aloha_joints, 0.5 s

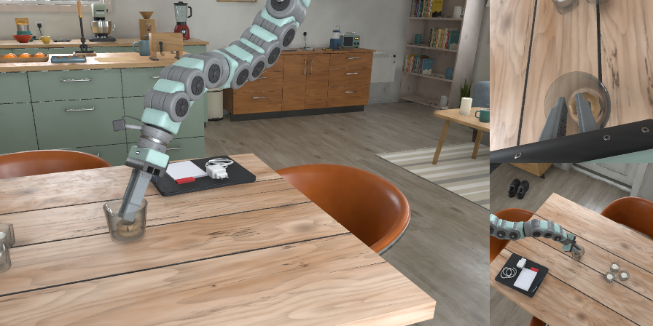R joints 14 7 12 18 20 -21 28, 650 -311 58, 46 -24 -86, -71 -68 -19, 17. Torso joints 426. Base. Camera 1442 75 471, -93 -16 -33, -17 99 1
[0.252, 0.117, 0.212, 0.314, 0.341, -0.364, 0.488, 0.15, 0.426, 0.000, 0.000, 0.000]

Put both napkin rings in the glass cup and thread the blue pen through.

[0.379, 0.100, 0.231, 0.390, 0.424, -0.462, 0.664, 0.25, 0.425, 0.000, 0.000, 0.000]
